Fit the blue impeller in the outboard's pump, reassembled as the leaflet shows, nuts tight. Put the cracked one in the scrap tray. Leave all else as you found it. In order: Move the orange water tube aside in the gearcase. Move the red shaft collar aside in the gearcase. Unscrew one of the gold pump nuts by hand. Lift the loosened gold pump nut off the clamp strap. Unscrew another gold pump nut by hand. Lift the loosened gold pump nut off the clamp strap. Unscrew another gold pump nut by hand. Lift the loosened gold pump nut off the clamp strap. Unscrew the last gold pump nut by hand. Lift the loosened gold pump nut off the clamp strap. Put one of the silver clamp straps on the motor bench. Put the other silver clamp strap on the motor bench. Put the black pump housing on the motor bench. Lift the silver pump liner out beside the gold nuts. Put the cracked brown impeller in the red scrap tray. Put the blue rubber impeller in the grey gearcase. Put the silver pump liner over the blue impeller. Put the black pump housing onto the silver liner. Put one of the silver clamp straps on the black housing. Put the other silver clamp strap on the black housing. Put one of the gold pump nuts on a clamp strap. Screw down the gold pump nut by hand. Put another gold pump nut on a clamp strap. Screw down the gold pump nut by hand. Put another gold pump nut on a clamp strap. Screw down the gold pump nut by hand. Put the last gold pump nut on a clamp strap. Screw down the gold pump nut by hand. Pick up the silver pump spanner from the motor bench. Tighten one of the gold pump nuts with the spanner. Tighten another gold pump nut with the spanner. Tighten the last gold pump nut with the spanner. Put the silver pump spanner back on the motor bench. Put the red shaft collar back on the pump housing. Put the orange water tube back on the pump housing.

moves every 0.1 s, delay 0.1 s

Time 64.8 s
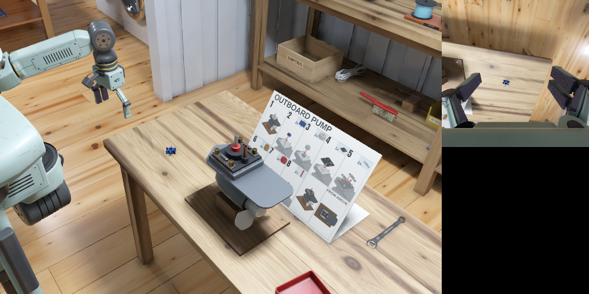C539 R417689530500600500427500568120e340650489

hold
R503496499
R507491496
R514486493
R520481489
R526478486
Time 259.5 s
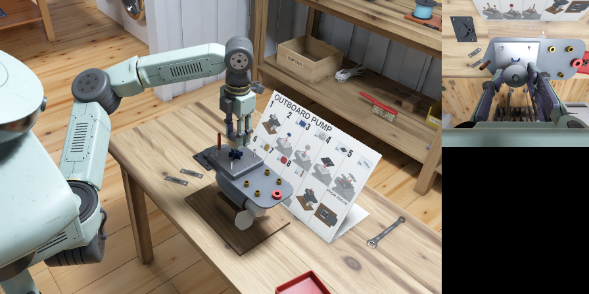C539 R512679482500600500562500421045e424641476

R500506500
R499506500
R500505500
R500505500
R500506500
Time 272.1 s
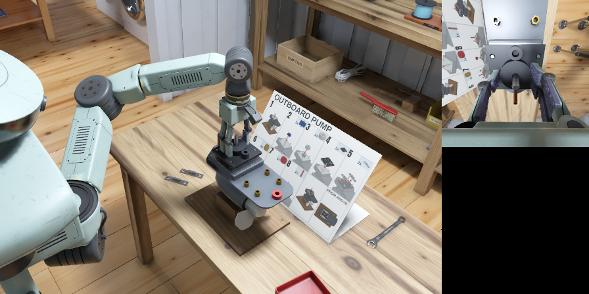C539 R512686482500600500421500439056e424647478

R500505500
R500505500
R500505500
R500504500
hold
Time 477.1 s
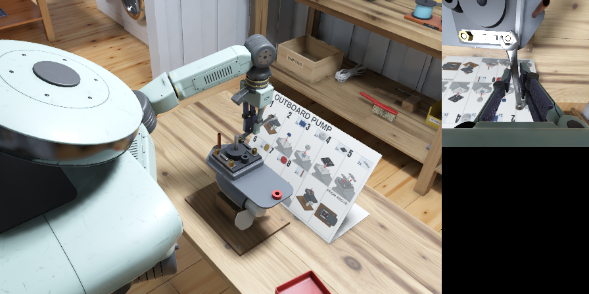C539 R525688506498600501436498576017e448652469

R504500496498498498500
R502500498498492498500
R501500501499491499500
R500500504499492499500
R502500508500495499500
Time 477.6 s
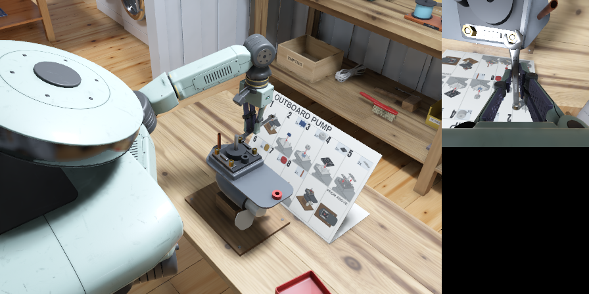C539 R525688506499600500429499570014e448652469

R505500510
R504500507
hold
R500499500
hold
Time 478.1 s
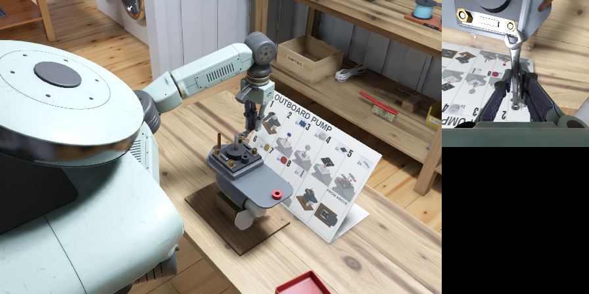C539 R526688510500600500425500566013e450653469

R499500500500499500500
R496500503500492500500
R491500506500484500500
R484499508500475500500
R478499508500466500500e484493495
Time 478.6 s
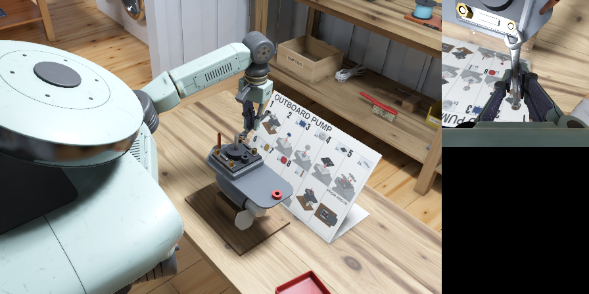C539 R525688511500600500419500559013e448652469

R473500506500460500500e479492493
R471500503500458500500
R475499500499463500500
R479499497499470500500
R486500497500480500500
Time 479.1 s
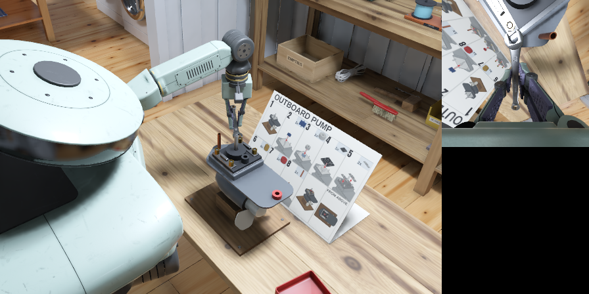C539 R512688514500600500400500495013e438649465

R492500497500488500500
R497500499500495500500
hold
R500500500
R500500500500500500500
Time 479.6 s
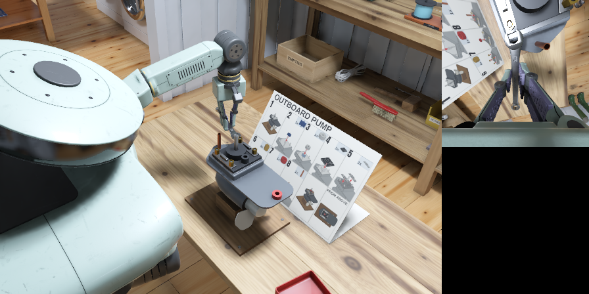C539 R507688513500600500405500468013e433648463

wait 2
R501499499
R501499498
R503500495
R504500494
R503500495
hold
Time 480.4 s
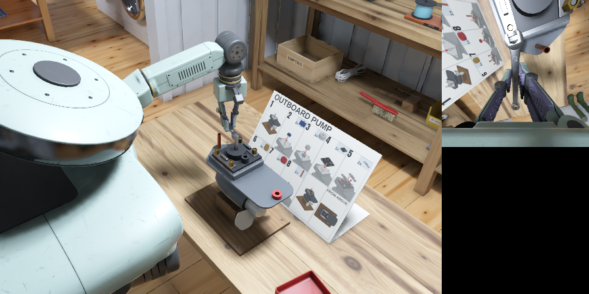C539 R507688512500600501405500468013e433648463

hold
R502499500
R500499502
R500499502
R500500501
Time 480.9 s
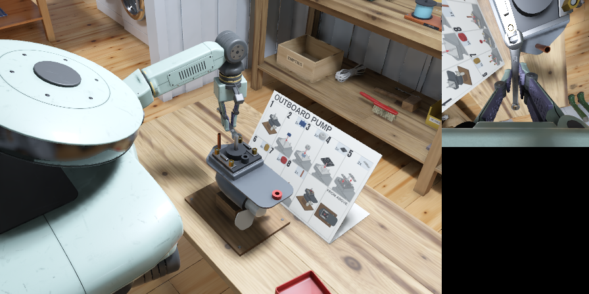C539 R507688512500600500405500469013e434648463

R502500497
R503500495
R504500495
hold
hold
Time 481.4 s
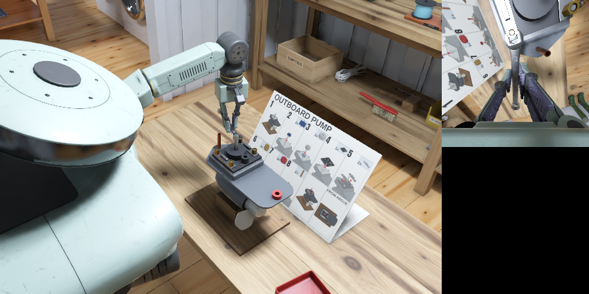C539 R508688510500600500405500469013e434648463

hold
R501499498500499500500
R503499496500500500500
R506500497500506500500
R508500500500514500500
R513500502500522500500
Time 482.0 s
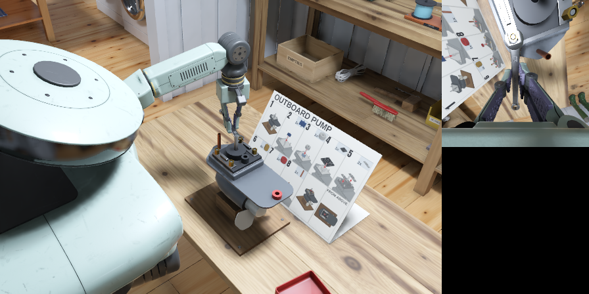C539 R509688509500600500404500471013e434648464

R519500503500531499500
R524500502501535498500
R525500500501535498500
R526500497500535498500
R527500494500535497500
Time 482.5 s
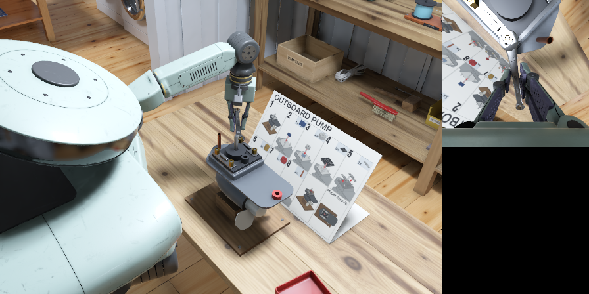C539 R515688510498600499402498518017e441650467

R527500491500535496500
R527500488499536496500
R526500484499537497500
R525500481499536497500
R523500481498531497500
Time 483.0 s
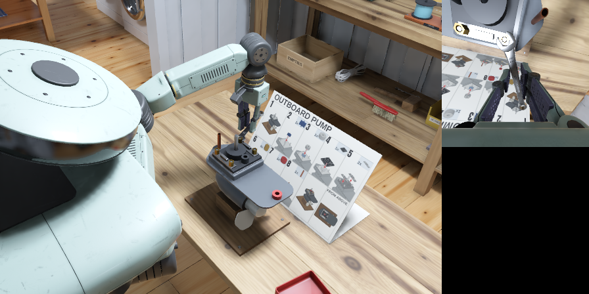C539 R521688509497600501423497564020e446652469

R519500481497524497500
R516500483496515497500
R514500485496509497500
hold
hold
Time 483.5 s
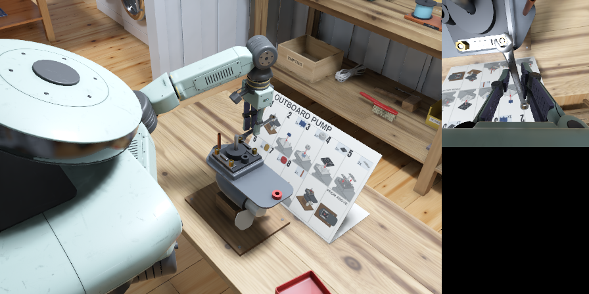C539 R525688506497600503449496586022e448653469

R511500488497500497500
R509500491497494497500
R507500493496491497500
R506500493497495497500
hold
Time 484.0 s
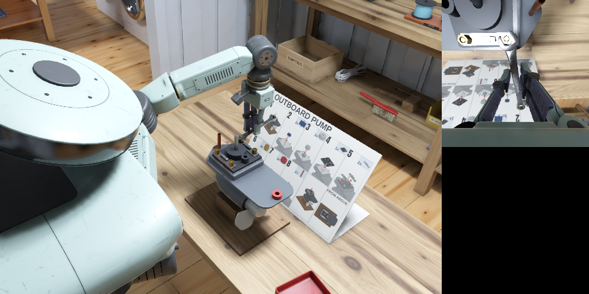C539 R525688506498600502439497579017e448653469

hold
R501500499500500500500
hold
hold
hold
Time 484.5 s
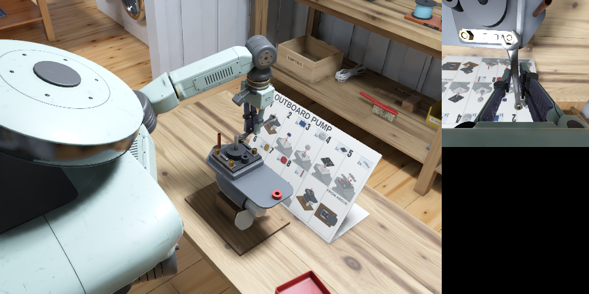C539 R525688506498600503435497576016e448652469

hold
R500499499498498499500
R499499500497493498500
R499499502498493499500
R500499505499495500500
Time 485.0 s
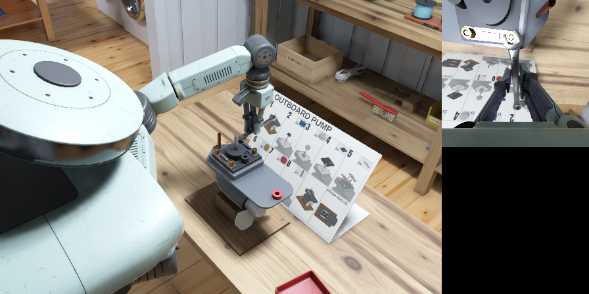C539 R525688506500600500430500572014e447653469

R502500508
R504501509
R503500506
hold
hold
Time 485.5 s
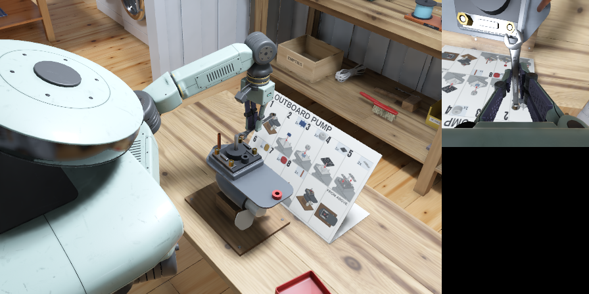C539 R527688510500600499427501568013e450653469

hold
R500500500500499500500
R500498500
R500490500
R500480500
